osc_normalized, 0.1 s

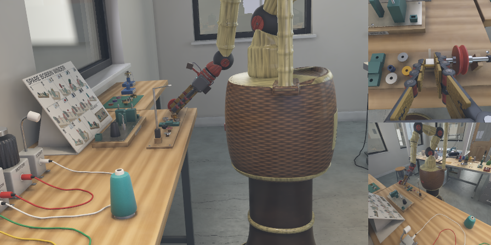R 427 -113 49, 73 12 -68, 15 -99 0, 18. Base. Camera -76 1525 471, 27 -92 -28, -96 -26 -7

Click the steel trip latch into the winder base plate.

[0.036, 0.020, 0.052, 0.000, 0.000, 0.000, 0.86, 0.000, 0.000, 0.000]
